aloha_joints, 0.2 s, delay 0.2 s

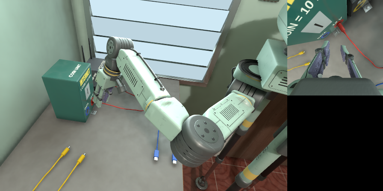R joints -72 96 76 109 -85 -92 -13, 737 165 103, 29 11 -95, -38 -90 -22, 30. Torso joints 594. Base. Camera 416 606 597, 24 -72 -65, -92 -38 8
[-1.257, 1.683, 1.327, 1.895, -1.487, -1.599, -0.219, 0.25, 0.594, 0.000, 0.000, 0.000]

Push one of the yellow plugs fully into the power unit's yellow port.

[-1.407, 1.682, 1.342, 1.811, -1.473, -1.555, 0.603, 0.25, 0.594, 0.000, 0.000, 0.000]
